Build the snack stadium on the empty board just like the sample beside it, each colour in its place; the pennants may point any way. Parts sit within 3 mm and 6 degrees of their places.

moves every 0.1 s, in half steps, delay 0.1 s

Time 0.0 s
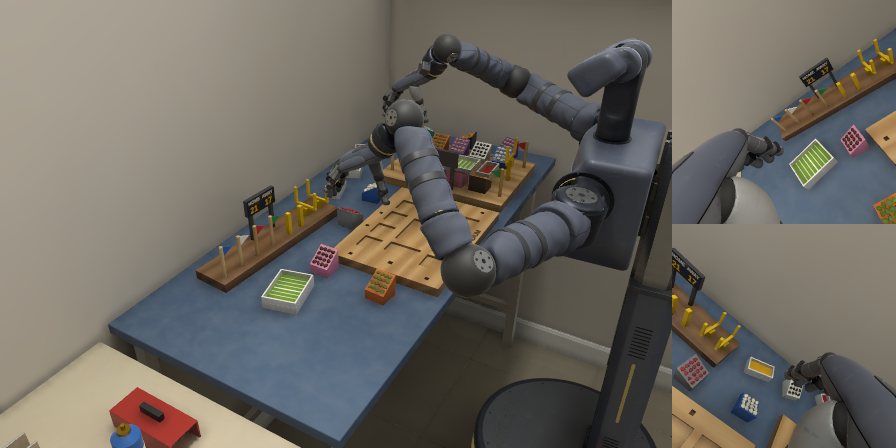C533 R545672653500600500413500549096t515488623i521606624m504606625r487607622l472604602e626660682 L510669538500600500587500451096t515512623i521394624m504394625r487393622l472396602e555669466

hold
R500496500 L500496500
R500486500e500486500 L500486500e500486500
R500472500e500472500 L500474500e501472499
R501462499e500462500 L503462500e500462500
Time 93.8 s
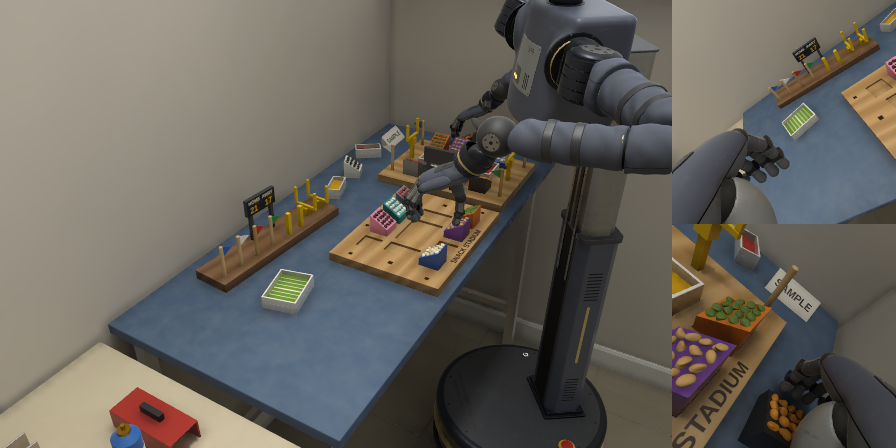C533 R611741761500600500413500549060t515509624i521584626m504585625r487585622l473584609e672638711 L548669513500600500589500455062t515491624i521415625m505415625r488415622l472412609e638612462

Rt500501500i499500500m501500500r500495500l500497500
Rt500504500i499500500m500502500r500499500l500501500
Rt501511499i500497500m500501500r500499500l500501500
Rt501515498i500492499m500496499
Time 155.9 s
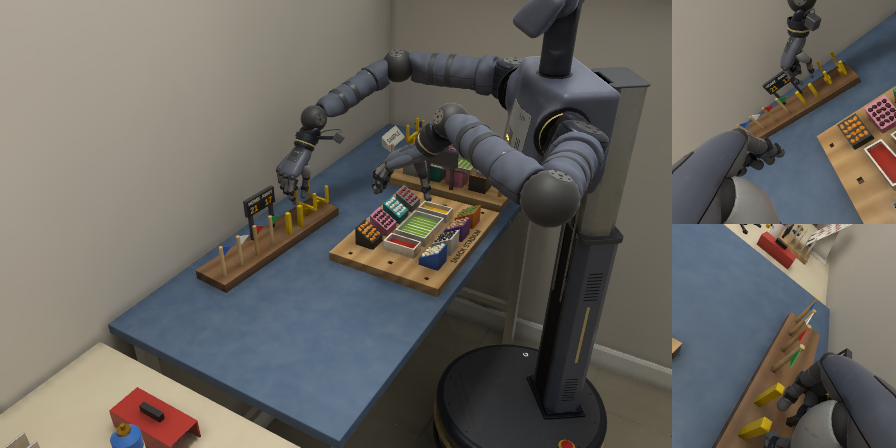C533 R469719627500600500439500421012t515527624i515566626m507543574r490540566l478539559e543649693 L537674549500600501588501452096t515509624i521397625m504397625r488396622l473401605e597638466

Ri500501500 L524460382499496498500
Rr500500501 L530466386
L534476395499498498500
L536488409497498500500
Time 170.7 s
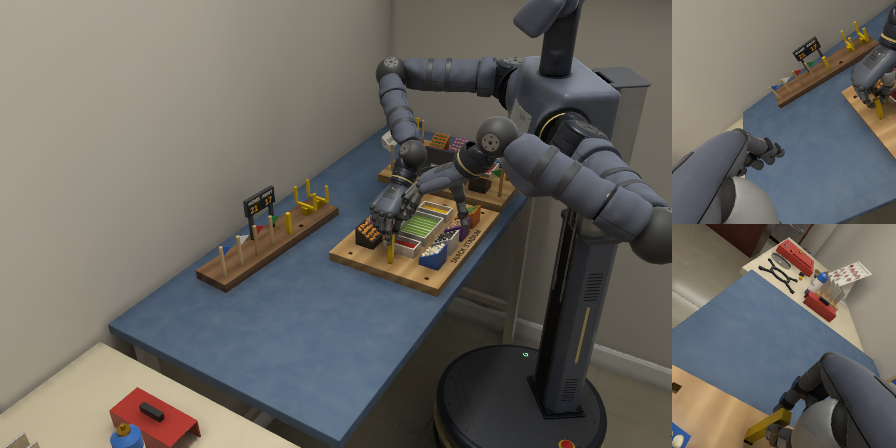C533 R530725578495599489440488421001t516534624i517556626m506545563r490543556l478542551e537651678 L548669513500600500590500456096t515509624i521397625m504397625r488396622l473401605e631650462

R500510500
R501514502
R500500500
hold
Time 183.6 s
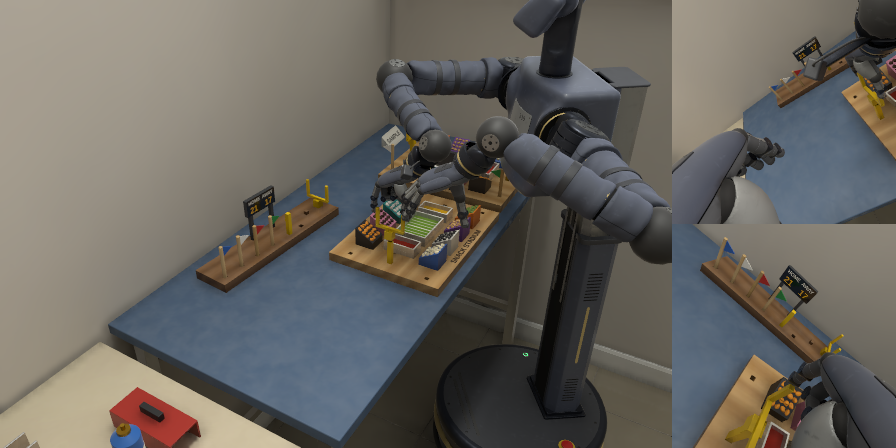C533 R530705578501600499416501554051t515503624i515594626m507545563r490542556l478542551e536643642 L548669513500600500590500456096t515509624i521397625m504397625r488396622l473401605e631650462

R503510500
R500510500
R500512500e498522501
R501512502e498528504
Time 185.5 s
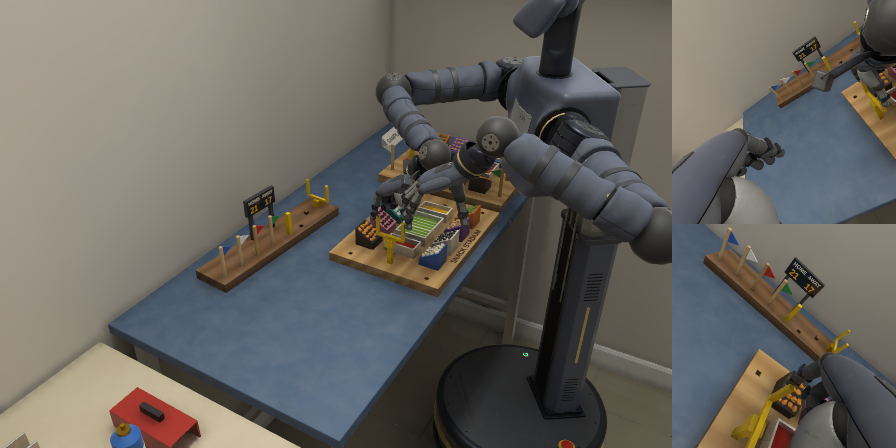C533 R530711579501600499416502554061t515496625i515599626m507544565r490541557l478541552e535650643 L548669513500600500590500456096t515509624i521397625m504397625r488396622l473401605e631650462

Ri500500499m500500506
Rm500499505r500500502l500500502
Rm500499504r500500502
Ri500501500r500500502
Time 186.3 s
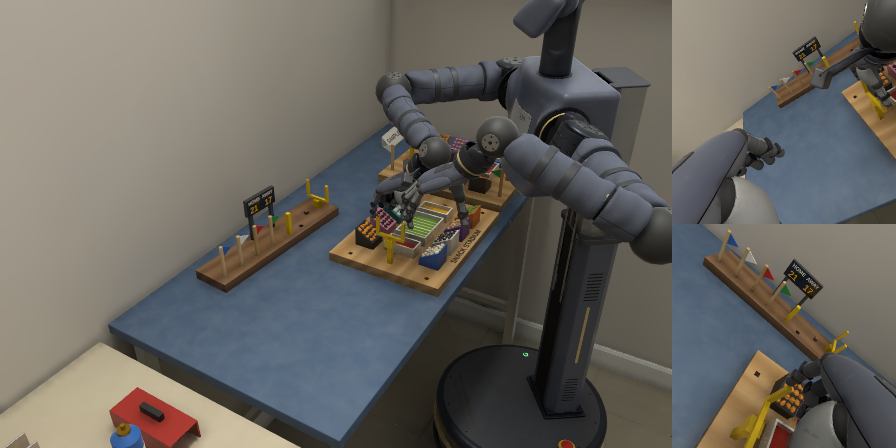C533 R530705578501600499416502554062t515494625i515599625m507543574r490540565l479540558e535647643 L548669513500600500590500456096t515509624i521397625m504397625r488396622l473401605e631650462

R501442502e503458500
R500452500l500499501e504450499
R500466500e504458499
R500484500e503476498
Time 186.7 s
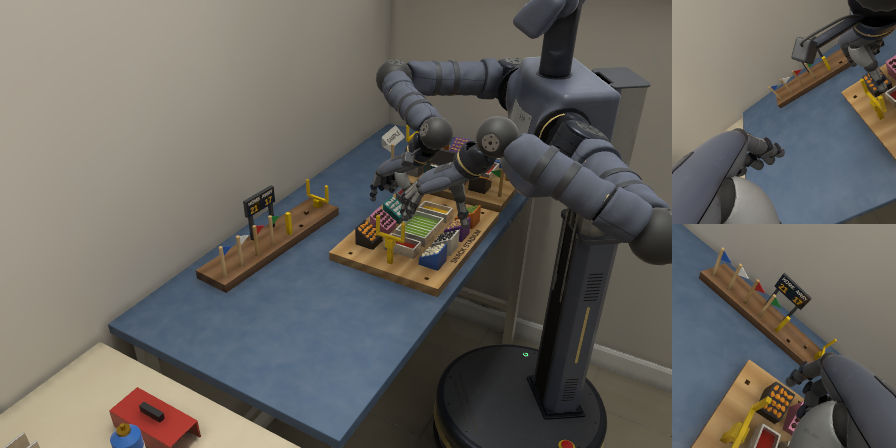C533 R530695578501600499416501554062t515494625i515599625m507543574r490540566l478539559e536638643 L548669513500600500590500456096t515509624i521397625m504397625r488396622l473401605e631650462

hold
hold
hold
B500500504
B499500512
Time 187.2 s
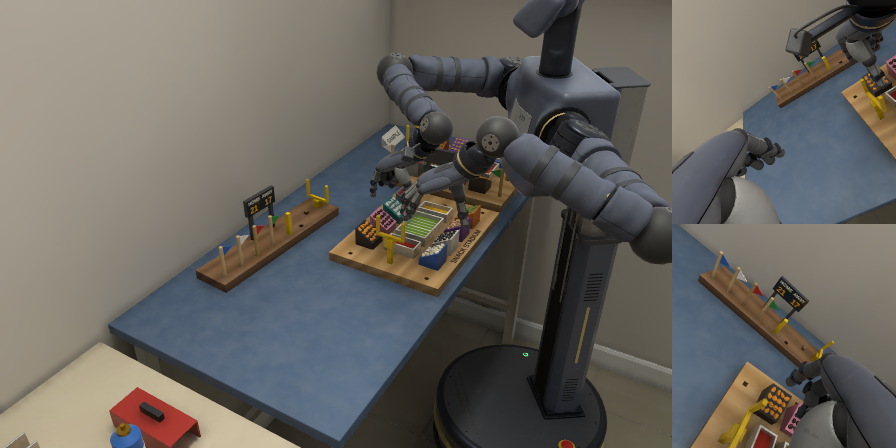C533 R530694578501600499416502554062t515494625i515599625m507543574r490540566l478539559e536637643 L548669513500600500590500456096t515509624i521397625m504397625r488396622l473401605e632650462

B497500522
R502498499 B496500532
L505498497 B495500541
B494500549
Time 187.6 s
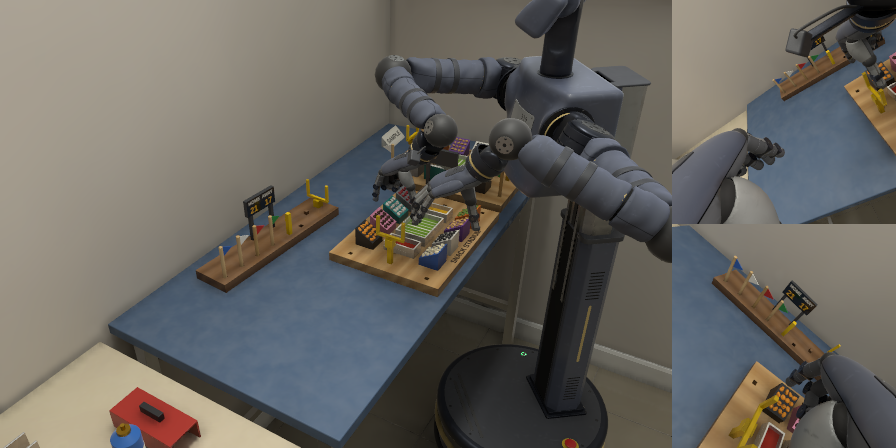C533 R533694571502600499412502548062t515494625i515599625m507543574r490540566l478539559e534637634 L556669507500600500593500462096t515509624i521397625m504397625r488396622l473401605e646650462

R502500499 L502500499 B493500556
B492500562
B491500568
B491499573
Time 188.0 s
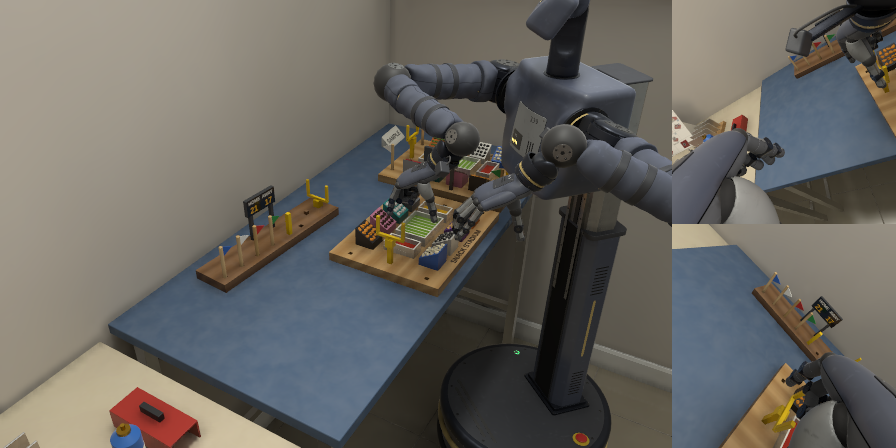C533 R544694553502600500405502531062t515494625i515599625m507543574r490540566l478539559e534637614 L577669494500600500598500479096t515509624i521397625m504397625r488396622l473401605e675650466

R502498499 B491499577
L502500501 B490499579
B490499579
B490499579
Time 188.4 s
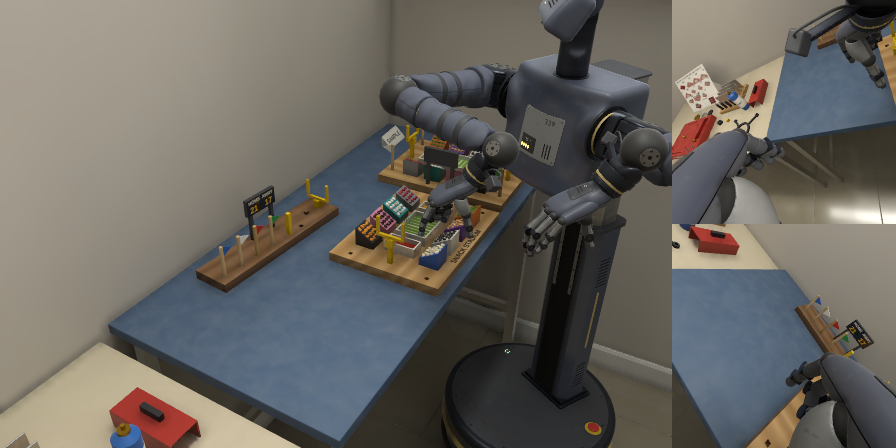C533 R564694530502600500400502505062t515494625i515599625m507543574r490540566l478539559e538637590 L613669482500600500600500506096t515509624i521397625m504397625r488396622l473401605e711650480

L500498502 B490499578
R500500502 B490499576
B491499572
B492499567
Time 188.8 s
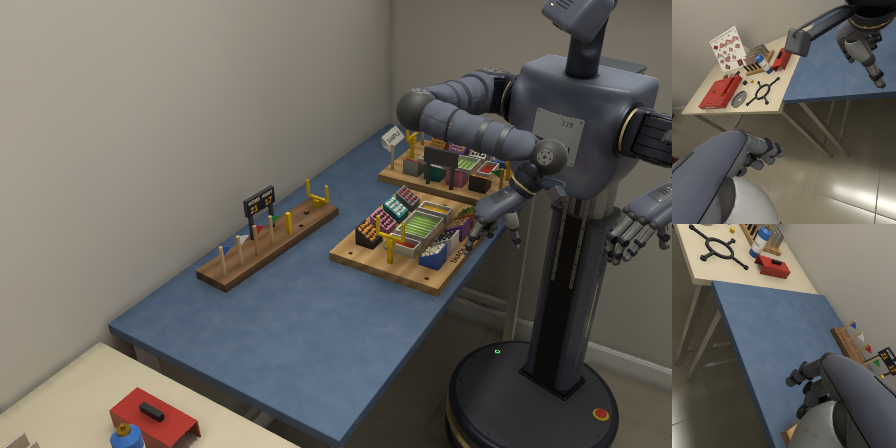C533 R587694516501600501402501482062t515494625i515599625m507543574r490540566l478539559e547637567 L645669481500600500596500529096t515509624i521397625m504397625r488396622l473401605e741650501

B493499561
B493499553
B494500546
R498500501 L498500501 B495500537
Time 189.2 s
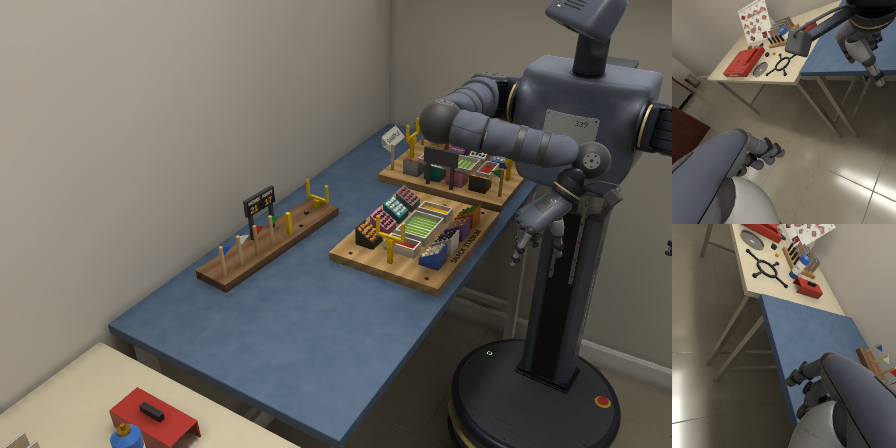C533 R604694510501600501406501467062t515494625i515599625m507543574r490540566l478539559e557637553 L666669484500600500590500543096t515509624i521397625m504397625r488396622l473401605e759650520

B497500529
R496500501 L496500499 B498500520
B499500510
L496500499 B502500502
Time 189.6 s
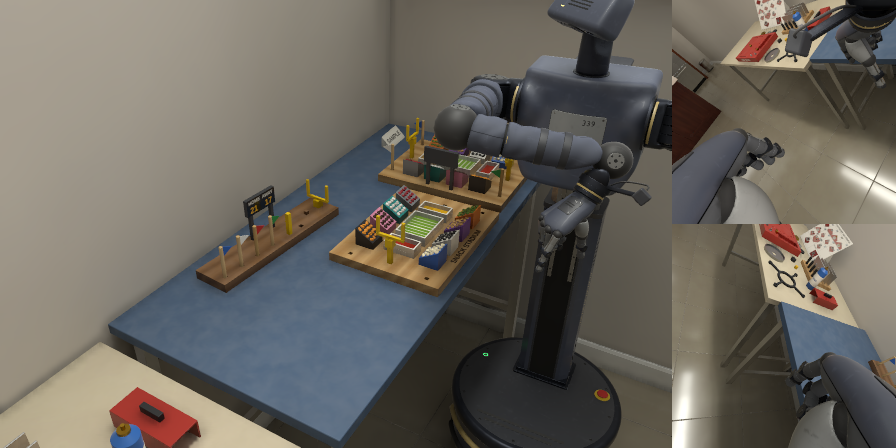C533 R612694508501600501408501460062t515494625i515599625m507543574r490540566l478539559e561637548 L677669486500600500586500550096t515509624i521397625m504397625r488396622l473401605e765650528

R497500501 B508500500
B516500500
B523500500
L496502494 B531500500
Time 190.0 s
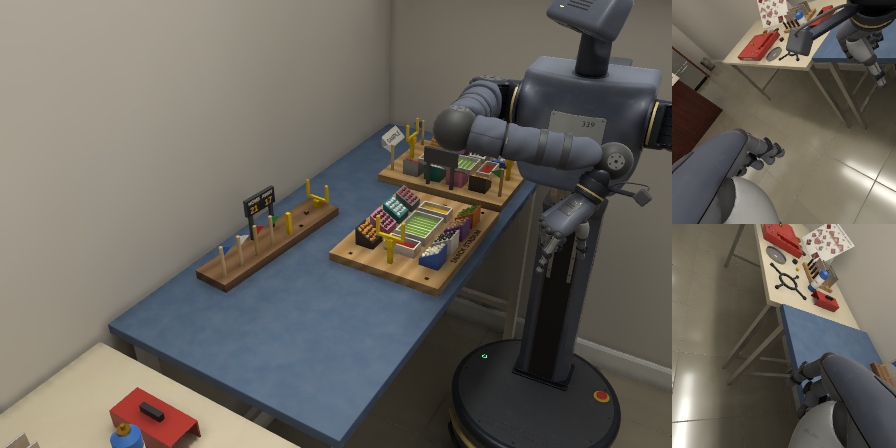C533 R609694503501600501408501460062t515494625i515599625m507543574r490540566l478539559e558637543 L673669481500600500586500550096t515509624i521397625m504397625r488396622l473401605e762650522

B538500501
B545500501
B550500500
B555500500
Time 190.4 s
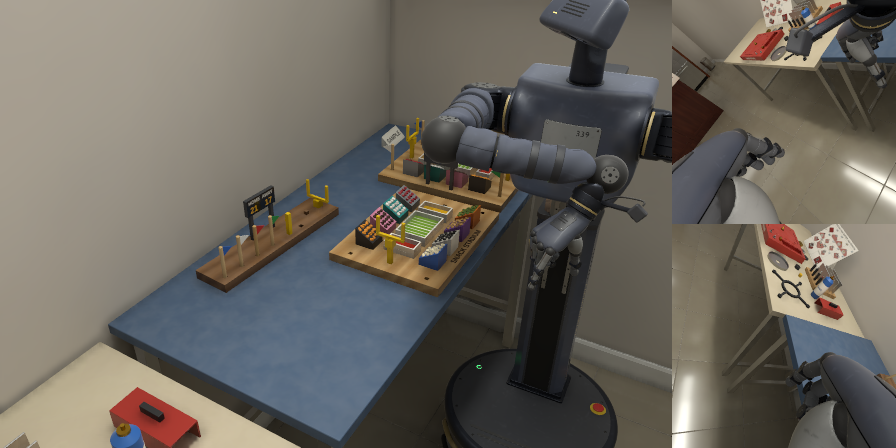C533 R601694489501600501408501460062t515494625i515599625m507543574r490540566l478539559e548637526 L665669467500600500586500550096t515509624i521397625m504397625r488396622l473401605e752650506

B560500500
B564500500
B567500500
B569500500
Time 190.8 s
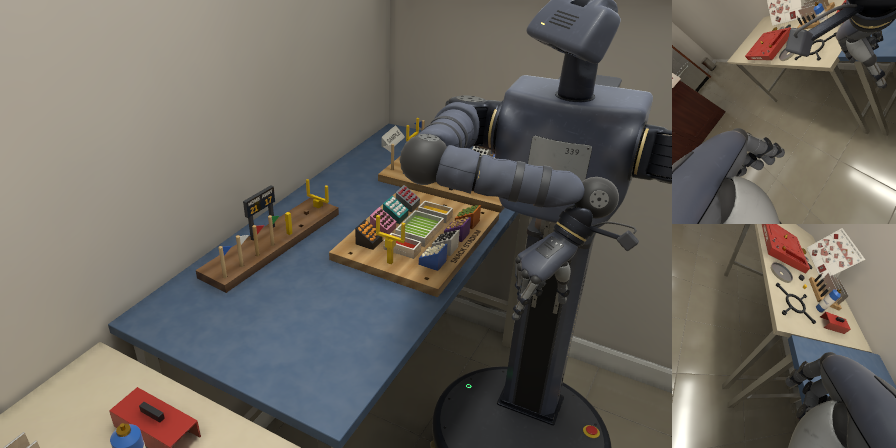C533 R585694462501600501408501460062t515494625i515599625m507543574r490540566l478539559e534637502 L650669440500600500586500550096t515509624i521397625m504397625r488396622l473401605e739650482

B570500500
B570500500
B570500500
B568500499
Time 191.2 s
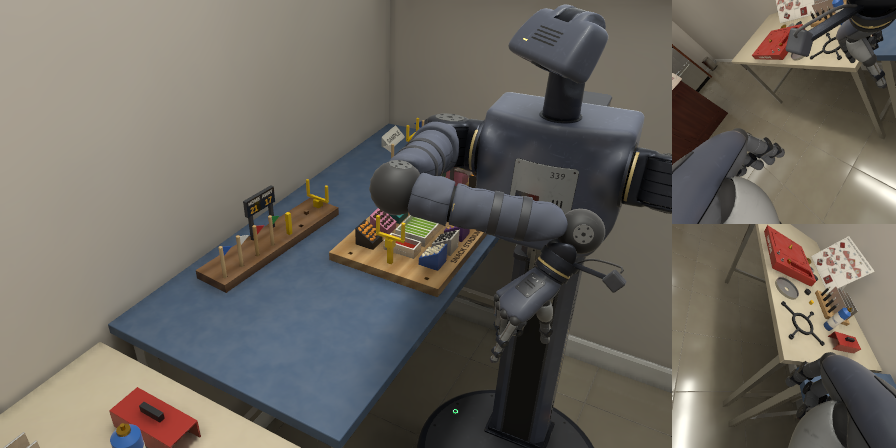C533 R572694438501600501408502460062t515494625i515599625m507543574r490540566l478539559e519637476 L636669417500600500586500550096t515509624i521397625m504397625r488396622l473401605e723650455

B566500499
B563500500
B559500500
B554500500
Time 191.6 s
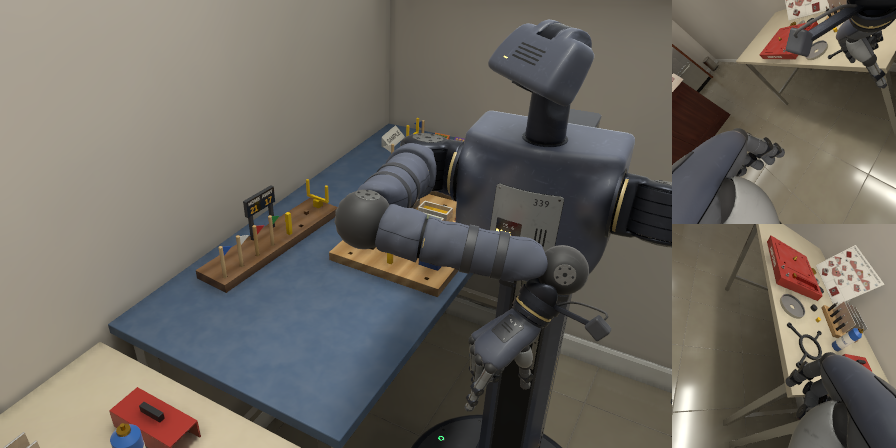C533 R555694411501600501408502460062t515494625i515599625m507543574r490540566l478539559e505637452 L620669389500600500587500550096t515509624i521397625m504397625r488396622l473401605e709650431

B549500500
B543500500
B536500500
B529500500
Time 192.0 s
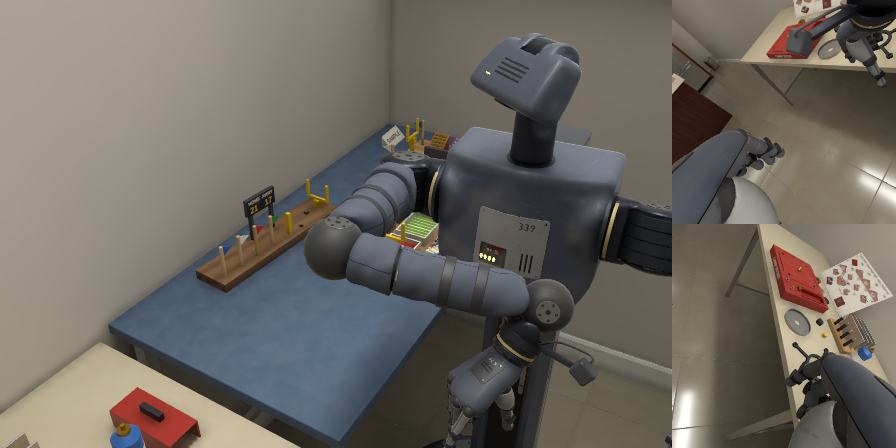C533 R546694394501600501408502460062t515494625i515599625m507543574r490540566l478539559e495637435 L610669372500600500587500550096t515509624i521397625m504397625r488396622l473401605e699650414

B522500500
B514500500
B506500499
B501500497
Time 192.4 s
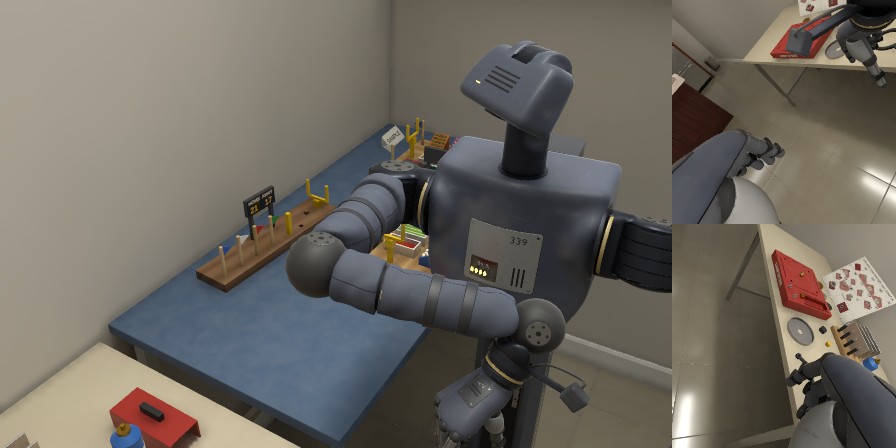C533 R542694388501600501408502460062t515494625i515599625m507543574r490540566l478539559e492637429 L607669366500600500587500550096t515509624i521397625m504397625r488396622l473401605e696650408

B499500492
B500500484
B500500477
B500500471
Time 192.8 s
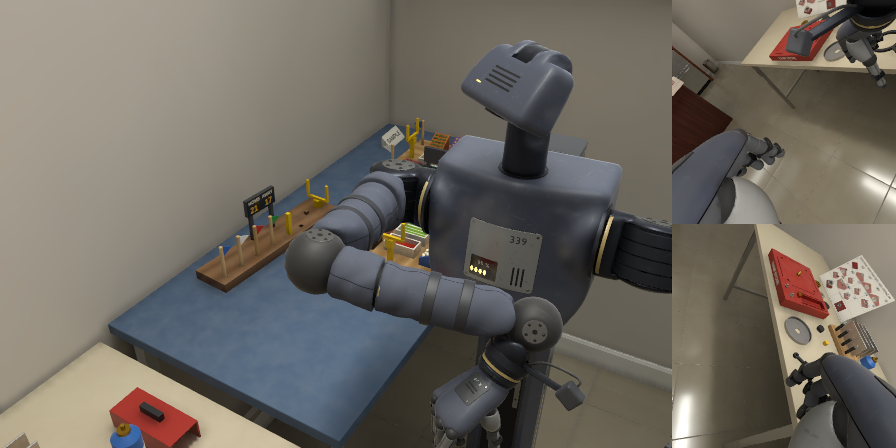C533 R540694390501600501407501463062t515494625i515599625m507543574r490540566l478539559e489637433 L603669366500600500588500547096t515509624i521397625m504397625r488396622l473401605e692650404

L496500499 B500500465
B500500459
B500500454
R498500501 L498500501 B500500449
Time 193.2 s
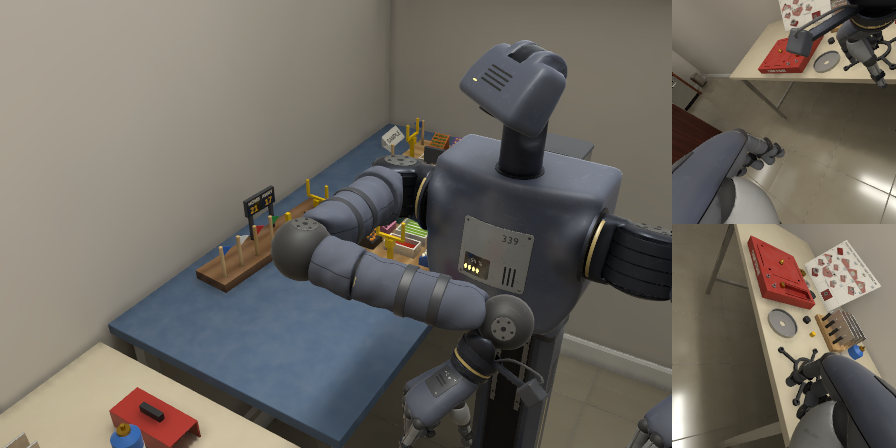C533 R527694396501600501403501475062t515494625i515599625m507543574r490540566l478539559e483637445 L587669365500600500594500535096t515509624i521397625m504397625r488396622l473401605e681650391

B500500443
B500500438
B500500434
B500500430
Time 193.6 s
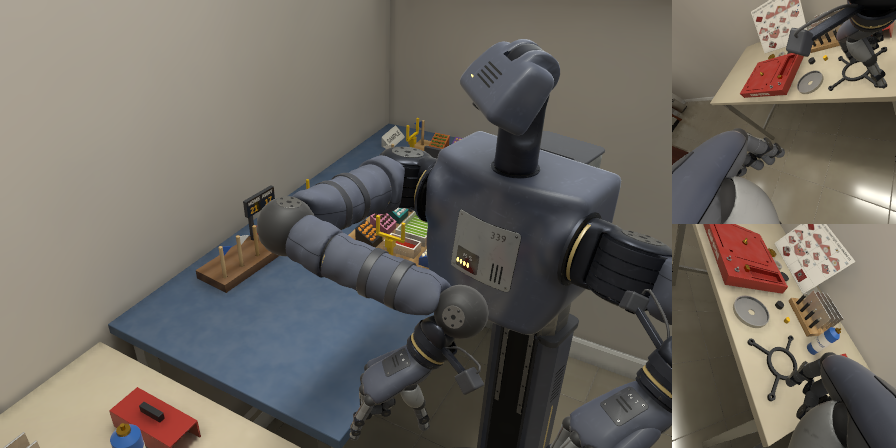C533 R510694408502600500400502494062t515494625i515599625m507543574r490540566l478539559e476637464 L563669366500600500598500517096t515509624i521397625m504397625r488396622l473401605e661650374

B500500427
B500500424
R498500502 B500500421
B500500419
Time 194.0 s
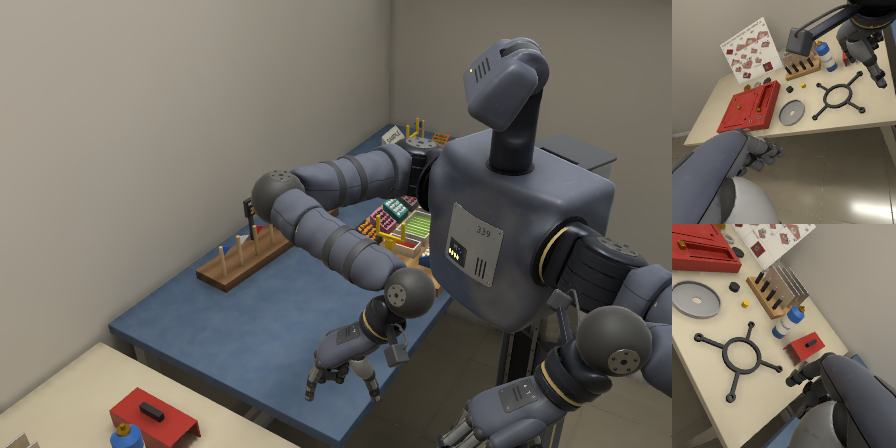C533 R493694428502600500401502517062t515494625i515599625m507543574r490540566l478539559e473637490 L535669374500600500600500494096t515509624i521397625m504397625r488396622l473401605e632650359

L498498502 B500500417
B500500416
B500500416
B500500417
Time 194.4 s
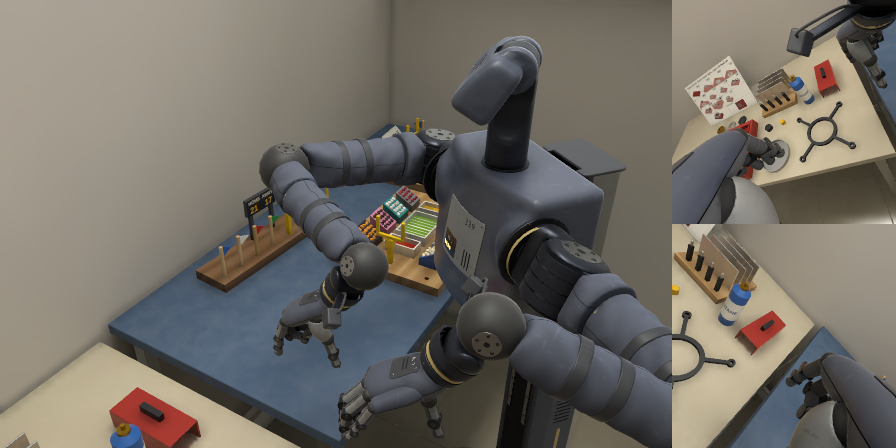C533 R480694453502600500409502541062t515494625i515599625m507543574r490540566l478539559e476637518 L506669390500600500595500469096t515509624i521397625m504397625r488396622l473401605e597650351

B500500417
B500500418
B500500420
B500500423
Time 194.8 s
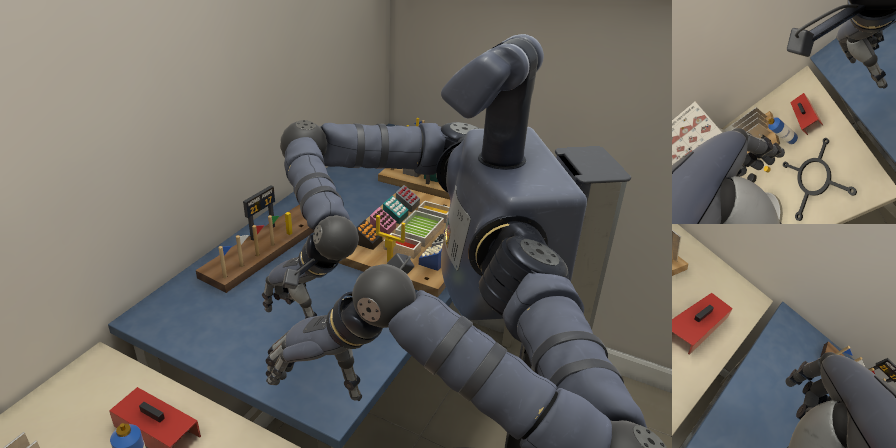C533 R474694480501600499422502563062t515494625i515599625m507543574r490540566l478539559e486637543 L484669413500600500584500446096t515509624i521397625m504397625r488396622l473401605e562650352

B500500425
B500500428
B500500432
L503500500 B500500437
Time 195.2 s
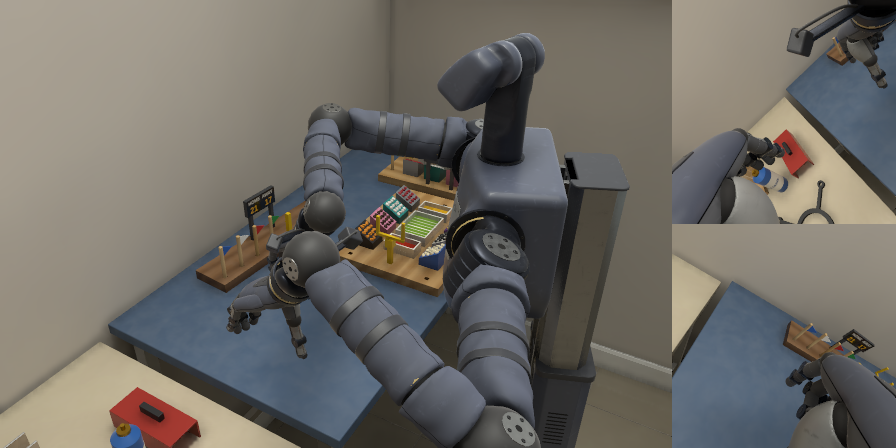C533 R474694504501600499438502578062t515494625i515599625m507543574r490540566l478539559e500637563 L469669436500600500571500429096t515509624i521397625m504397625r488396622l473401605e532650361

B500500442
R501498498 B500500447
B500500452
R501500498 B500500457
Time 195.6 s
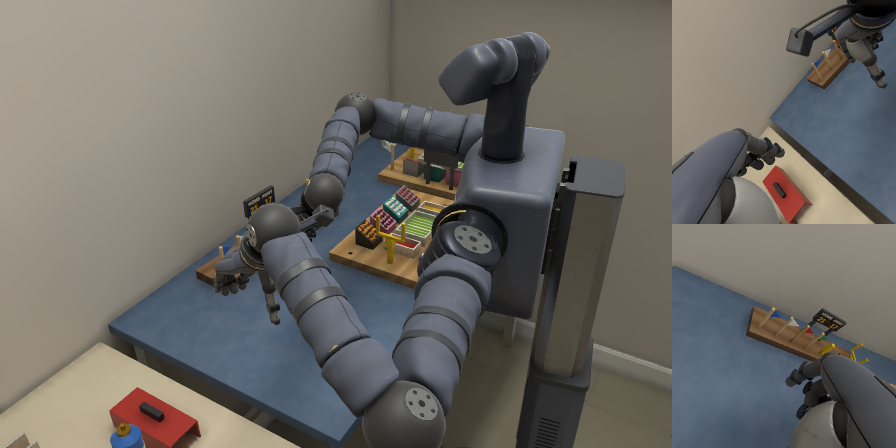C533 R477694520501600499450502587062t515494625i515599625m507543574r490540566l478539559e514637576 L463669454500600500559500419096t515509624i521397625m504397625r488396622l473401605e511650371

B500500463
L501500498 B500500470
B500500477
B500500483
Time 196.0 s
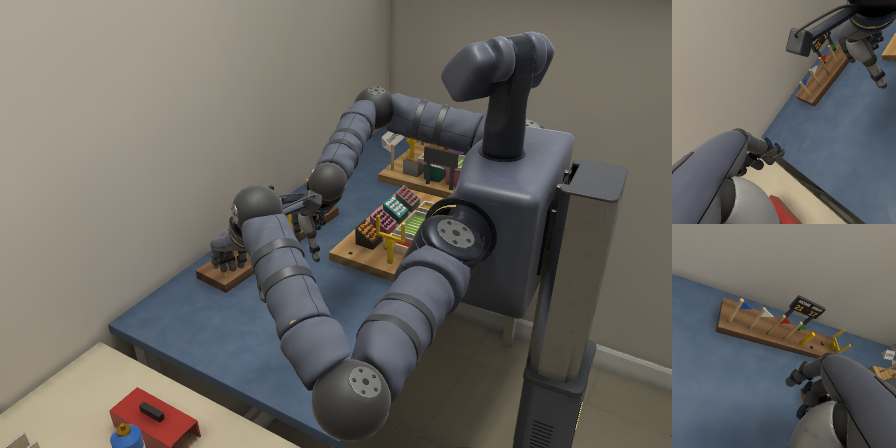C533 R481694531501600499460502591062t515494625i515599625m507543574r490540566l478539559e522637582 L459669467500600500550500414096t515509624i521397625m504397625r488396622l473401605e500650378

R499500497 L501500498 B500500489
hold
hold
hold
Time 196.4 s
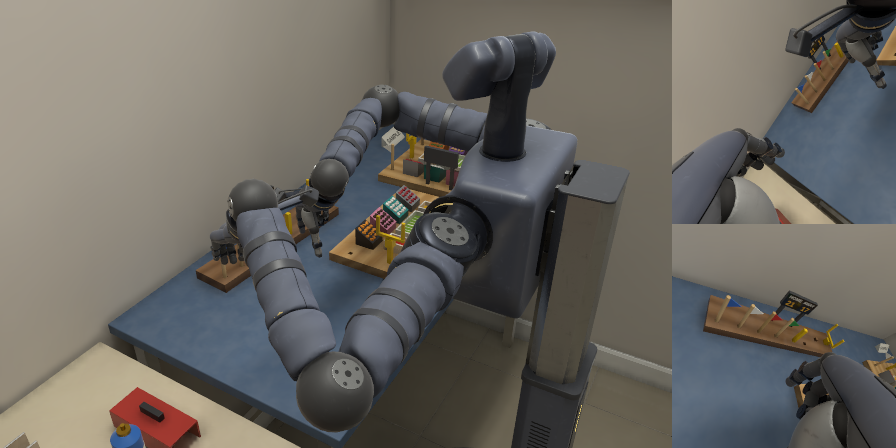C533 R482694534501600499462502593062t515494625i515599625m507543574r490540566l478539559e524637583 L459669470500600500548500412096t515509624i521397625m504397625r488396622l473401605e498650380

R494484528500494500500t500508500i500491500e517466519 B500500500
R487472561500490500500t500512500i500488500e537430539
R479478593500484500500i500488500e552440561
R475494612500480500500t500510500i500489500e560474577
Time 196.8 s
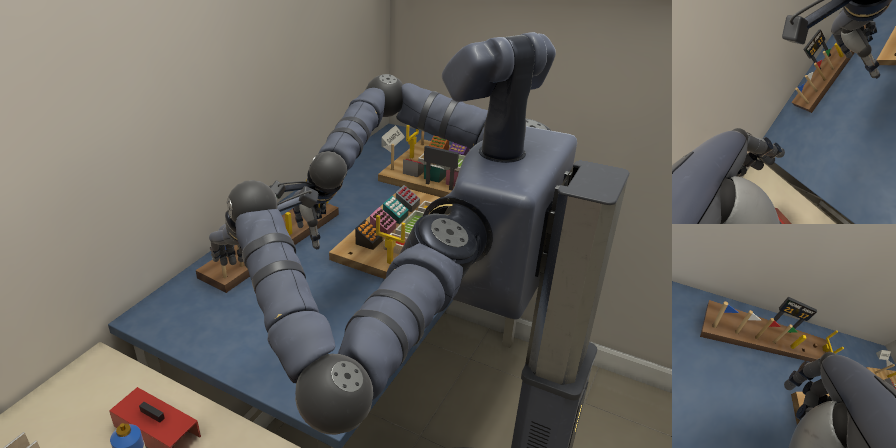C533 R479690545501600499455501590046t516505625i515588625m507543574r490540566l478539559e531627591 L459669470500600500548500412096t515509624i521397625m504397625r488396622l473401605e498650380

R471508623500478500500t500511500i500488500
R471518623499478502500t500511500i500488500
R471524621501478503500t500509500i500488500
R471528621502478501500t500509500i500490500
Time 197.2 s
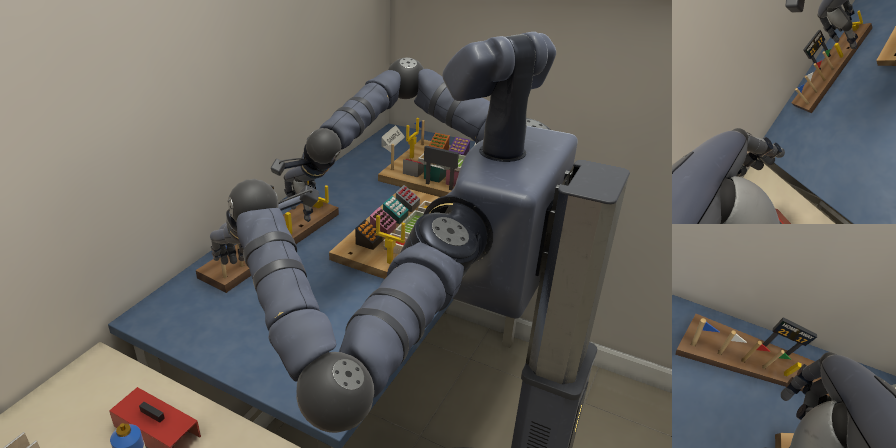C533 R472694572501600499441501581027t516516625i515574626m507543574r490540566l478539559e544630608 L459669470500600500548500412096t515509624i521397625m504397625r488396622l473401605e498650380

R472532620502478501500t500509500i500495500
R473540618501478503500t500499500
R471546615499480502500t500504499i500493499m500500499r500500499l500500499
R473552611499480502500i500498500m500500501r499500500l501500500
